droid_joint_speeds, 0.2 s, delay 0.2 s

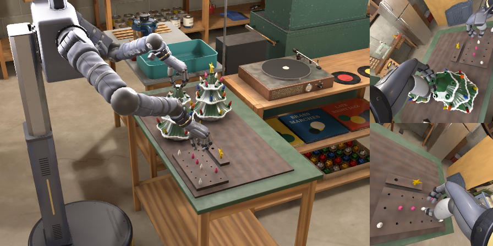R joints 47 70 -82 104 24 -52 85, 493 -398 921, 0 0 -100, 93 -38 0, 19, tips 15 30 125, 24 64 126, 6 64 125, -10 40 66, -21 39 59. L joints 44 3 -55 98 22 -85 28, 510 -98 1062, 2 1 -100, -82 57 -1, 13, tips 15 -33 124, 23 -62 125, 6 -60 125, -10 -43 56, -22 -42 51. Torso joints 854. Base. Camera -143 -1928 2037, 30 80 -52, 94 -35 -1

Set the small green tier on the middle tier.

[0.00, 0.00, 0.00, 0.00, 0.00, 0.00, 0.00, 0.80, 0.000, 0.000, 0.000, 0.000, 0.000, 0.000, 0.000, 0.000, 0.000, 0.000, 0.000, 0.000, 0.000, 0.000, 0.000, -0.02, 0.01, -0.01, 0.01, -0.01, 0.01, 0.00, 1.00, 0.000, 0.000, 0.000, 0.000, 0.000, 0.000, 0.000, 0.000, 0.000, 0.000, 0.000, 0.000, 0.000, 0.000, 0.000, 0.000, 0.000, 0.000, 0.00]
